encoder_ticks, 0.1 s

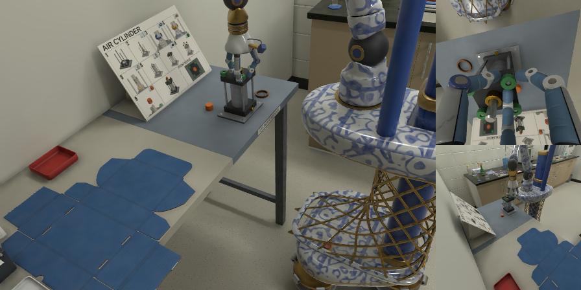R joints 18 15 51 115 -14 56 -10, 398 170 983, -1 0 -100, 64 77 0, 28, tips 0 -22 145, 18 10 145, -20 11 146. Torso joints 506. Base. Camera -215 1106 1580, 49 -62 -61, -82 -56 -10
2257,2220,2630,3358,1892,2689,1930,28,0,-22,145,18,10,145,-20,11,146,506,0,0,2048

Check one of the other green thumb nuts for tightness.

2260,2214,2632,3353,1898,2698,1924,31,0,-23,146,20,12,145,-21,11,146,507,0,0,2048
